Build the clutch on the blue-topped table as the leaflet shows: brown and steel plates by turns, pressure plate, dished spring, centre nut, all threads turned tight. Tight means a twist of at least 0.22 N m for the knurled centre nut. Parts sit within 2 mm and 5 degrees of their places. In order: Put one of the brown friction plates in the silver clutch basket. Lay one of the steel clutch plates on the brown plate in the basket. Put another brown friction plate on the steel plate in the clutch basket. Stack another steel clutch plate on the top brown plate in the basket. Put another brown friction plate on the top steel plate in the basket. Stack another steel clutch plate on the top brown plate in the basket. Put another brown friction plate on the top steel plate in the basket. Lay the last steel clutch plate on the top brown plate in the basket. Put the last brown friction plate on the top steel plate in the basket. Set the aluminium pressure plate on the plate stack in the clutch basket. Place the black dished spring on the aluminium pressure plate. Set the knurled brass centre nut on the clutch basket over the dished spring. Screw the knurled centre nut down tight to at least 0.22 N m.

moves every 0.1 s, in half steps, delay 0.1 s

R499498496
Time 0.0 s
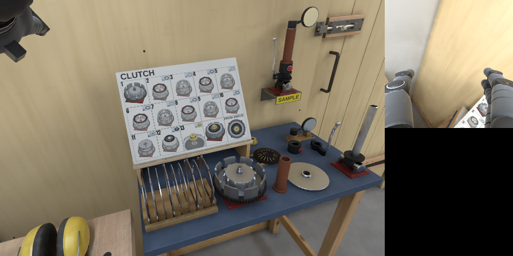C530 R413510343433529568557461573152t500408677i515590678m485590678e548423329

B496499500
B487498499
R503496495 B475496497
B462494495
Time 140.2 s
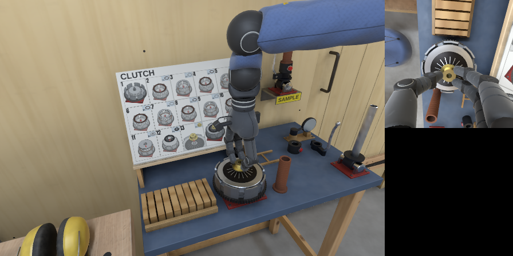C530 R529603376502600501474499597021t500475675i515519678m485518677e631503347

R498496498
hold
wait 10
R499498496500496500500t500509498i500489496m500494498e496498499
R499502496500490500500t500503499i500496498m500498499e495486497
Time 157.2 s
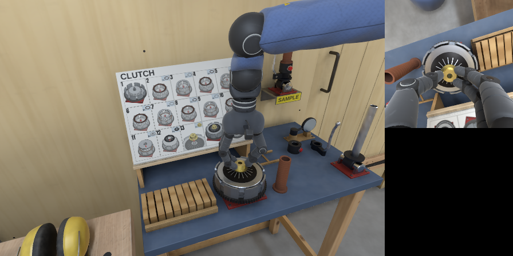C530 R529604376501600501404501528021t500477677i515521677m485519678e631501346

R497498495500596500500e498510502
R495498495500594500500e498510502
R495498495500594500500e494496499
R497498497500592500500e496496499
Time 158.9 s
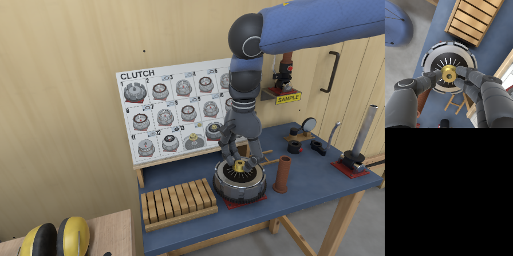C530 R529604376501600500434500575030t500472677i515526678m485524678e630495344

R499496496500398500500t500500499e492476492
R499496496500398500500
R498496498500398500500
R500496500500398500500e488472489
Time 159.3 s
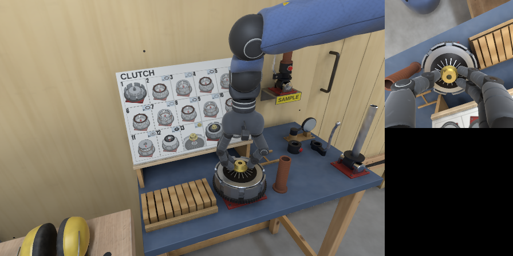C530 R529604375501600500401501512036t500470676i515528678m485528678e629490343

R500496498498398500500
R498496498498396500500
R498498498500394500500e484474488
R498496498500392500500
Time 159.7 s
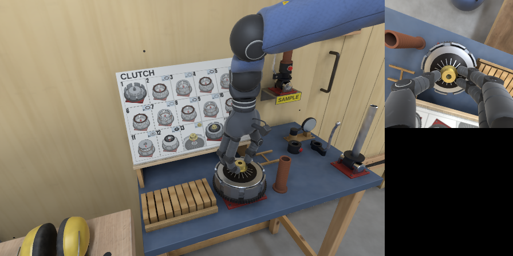C530 R529604376501600500419500442036t500470676i515528678m485529678e627484340

R499496496500394500500e481468485
R499496496500394500500
R498496498500394500500
R498496498500394500500e478468481
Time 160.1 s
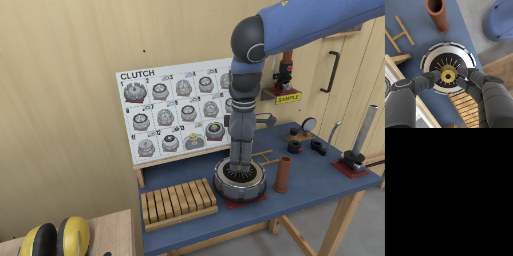C530 R529604376501600500483500401036t500470676i515528678m485529678e624476337

R500496498500394500500
R500496498500394500500
R498498498500394500500e474470480
R498498498500390500500
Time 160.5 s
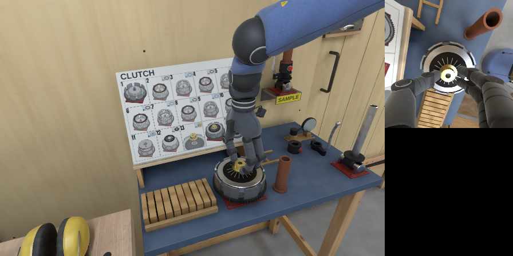C530 R529604376501600500556500417036t500470676i515528678m485529678e620468332

R499496496500388500500
R500494498500388500500e469468474
R500496498498390500500
R498496498500392500500
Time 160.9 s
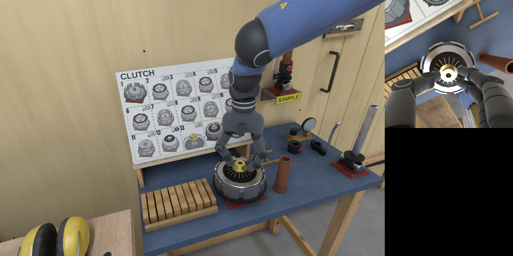C530 R529604376501600500598499483036t500470676i515528678m485529678e614460326

R498498498500398500500e480488487
R500496498500402502500e494500499
R500498498498404500500e499508506
R498498498500402500500e499508506
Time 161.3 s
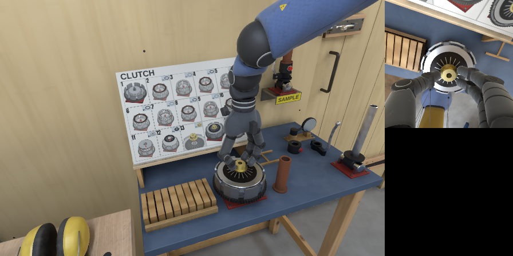C530 R529604376501600500584499554036t500470676i515528678m485529678e610456322

R497498497500402500500e497508505
R499496496500406500500e497508503
R499496496500436500500
R498498498500472500500
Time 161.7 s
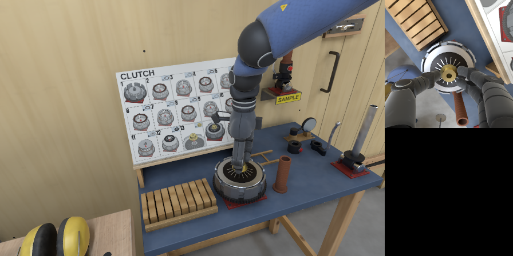C530 R529604376500600500530500596036t500470676i515528678m485529678e610456322

R498498498
hold
Rt500502500i500498500m500497500e500510508
Rt500504500i500495500m500495500e505516513
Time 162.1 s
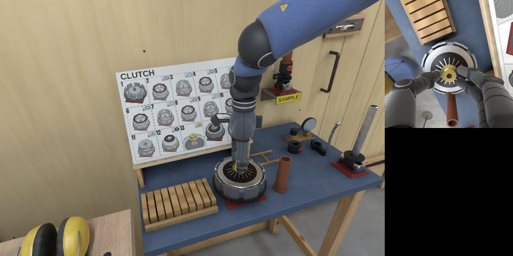C530 R529604376500600500517500598036t500470676i515528678m485529678e609456322

R498496498500502500500t500504500m500495500
R500496498500504500500t500504500i500495500m500495500e505518513
R500496498500506500500t500504500i500495500m500495500
R498496498500506500500t500499500i500495500m500495500
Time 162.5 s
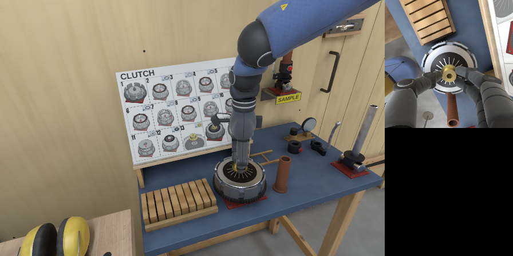C530 R529604376500600500519500598027t500474676i515523678m485523678e611457323

R498496498500506500500i500501500m500495500
R498498498500506498500t500502499i500499499m500499499
R498498498500508498500t500508498i500494498m500495498
R498498498500516500500t500511497i500492498m500493497
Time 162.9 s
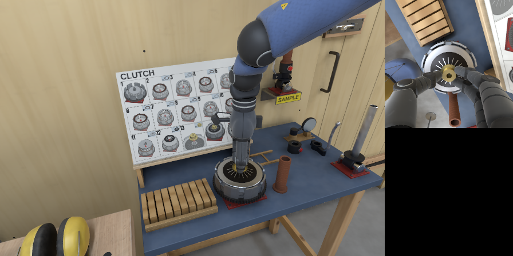C530 R529604376501600500523500597025t500473676i515522678m485520679e612458324

R498496498502530500500m500492497
R500496498502558500500i500493498
R498498498500588500500t500510497
R498498498500606500500i500492497m500492497
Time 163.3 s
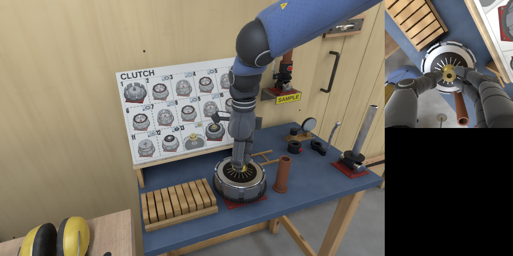C530 R529604376501600501545499589022t500476676i515520678m485520678e614460326

R500498498500612500500t500512496i500491497m500491497
R498498498502610500500t500513496i500490497m500490497e520542527
R498498498502608500500
R499496496500606500500i500491497
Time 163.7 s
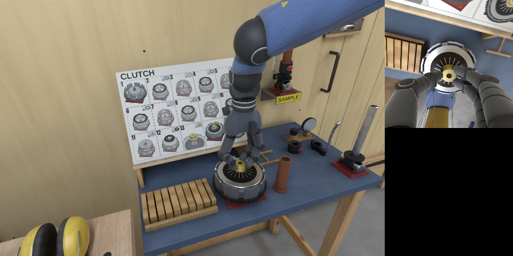C530 R528604376500600500595500532021t500476676i515520678m485519677e620468332

R500498498500608500500
R500498498500608498500e510540521
R501498496500606498500
R499498496500606500500
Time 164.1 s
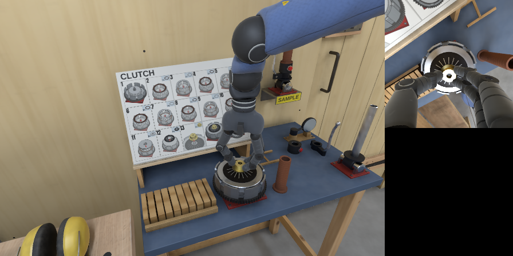C530 R528604376500600500590500457021t500475676i515519678m485519678e624476337

R501498496500606500500e511540517
R501498496500606500500
R499498496500606498500
R499498496500604498500
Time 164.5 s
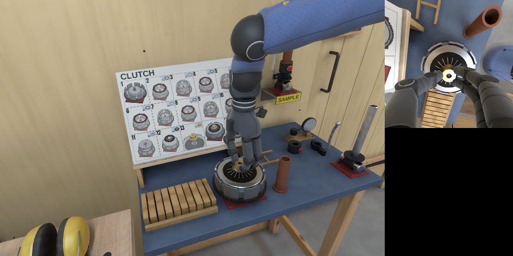C530 R528604376500600500535500406021t500475677i515519678m485519678e627483340

R499498496500604500500e503534513
R499498494500602500500
R499498494500602500500
R499498496500602500500e502534511
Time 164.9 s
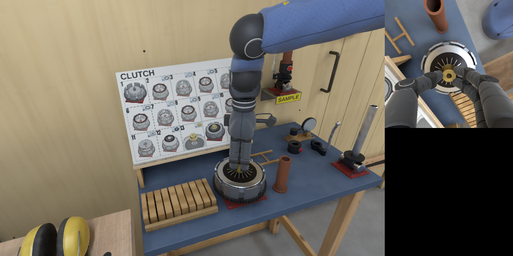C530 R529604376500600500462500407021t500475677i515519678m485519678e629490343

R499498494500602500500
R499498494500600498500
R499498496500602500500e498532510
R497498493500602500500
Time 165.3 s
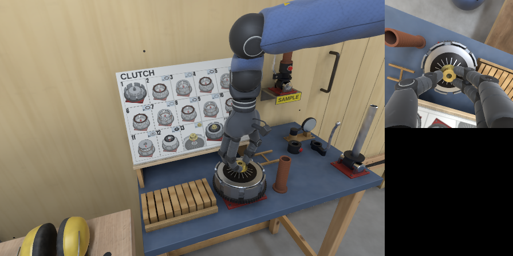C530 R529604376500600500410500457021t500475677i515519678m485519678e631496345

R497498493500600500500
R499498496500600500500e494526507
R497498495500600500500e495512503
R497498495502596500500e498508502
